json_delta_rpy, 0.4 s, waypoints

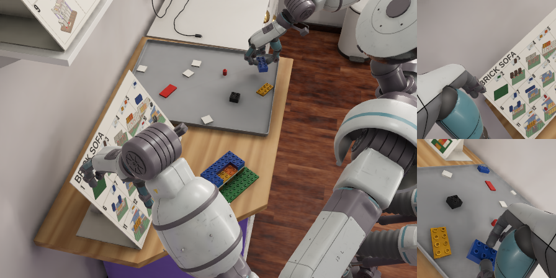R 601 -233 52, -1 1 -100, 82 58 0, 14, tips 25 33 134, 26 79 136, 9 56 78. L 579 605 302, 0 0 -100, -100 0 0, 119, tips 21 14 152, 30 -130 154, 6 -130 154. Base. Camera 107 1064 1183, 32 -58 -75, -87 -49 1

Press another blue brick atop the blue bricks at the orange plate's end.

{"right": {"position": {"x": -31.1, "y": 144.9, "z": 23.2}, "rotation": {"roll": -0.2, "pitch": 0.4, "yaw": -17.2}, "grip": 0.00, "thumb": {"thumb_x": 1.0, "thumb_y": 9.8, "thumb_z": -3.9}, "index": {"index_x": 1.7, "index_y": -11.5, "index_z": -4.9}, "middle": {"middle_x": 0.0, "middle_y": 0.0, "middle_z": -0.1}}}
